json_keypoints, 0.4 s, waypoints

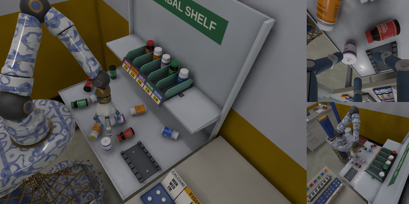R 345 -104 876, -11 -28 -95, 60 -78 16, 64, tips 0 -40 146, 35 20 147, -35 20 147. Base. Camera 142 -658 1728, 42 50 -76, 81 -59 5
{"arm": {"points": [357.9, -70.4, 990.1, 319.4, -71.2, 868.9, 370.4, -137.1, 882.5], "thumb": [0.0, -40.3, 146.3], "index": [34.8, 20.2, 146.6], "middle": [-35.0, 19.7, 146.9]}, "base": [0.0, 0.0, 0.000]}

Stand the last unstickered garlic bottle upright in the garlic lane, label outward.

{"arm": {"points": [342.5, -72.2, 974.5, 304.7, -64.0, 853.4, 345.7, -136.6, 864.9], "thumb": [0.0, -39.7, 146.8], "index": [35.0, 19.8, 146.7], "middle": [-34.5, 19.8, 146.8]}, "base": [0.2, 0.0, 0.000]}
